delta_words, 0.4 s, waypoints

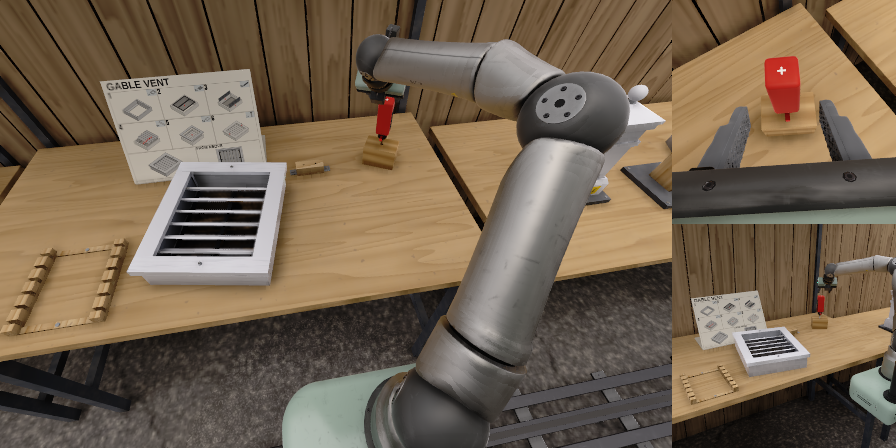R 126 416 761, 22 70 68, 95 0 -31, 58. Base. Camera 695, 0 78 62, 100 0 0

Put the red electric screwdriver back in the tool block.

done
